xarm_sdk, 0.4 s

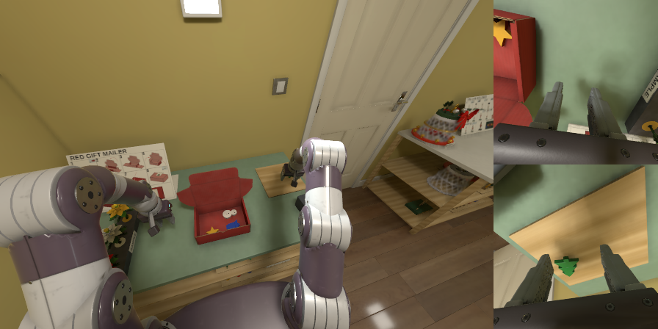R 572 -387 92, 35 -9 -93, 24 97 0, 66. L 433 210 126, 15 -4 -99, -1 100 -5, 36. Base. Camera 25 -21 728, 73 -18 -66, -24 -97 0
right.set_servo_cartesian([571.9, -386.5, 91.8, -179.9, 21.2, 166.0])
right.set_gripper_position(598)
left.set_servo_cartesian([433.5, 209.7, 126.3, -177.4, 8.8, -179.1])
left.set_gripper_position(327)
base.move(0.0, 0.0, 0.0)

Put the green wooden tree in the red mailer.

right.set_servo_cartesian([633.3, -434.9, 82.0, -180.3, 24.4, 160.6])
left.set_servo_cartesian([433.5, 209.6, 126.3, -177.4, 8.7, -179.1])
base.move(0.0, 0.1, 0.0)
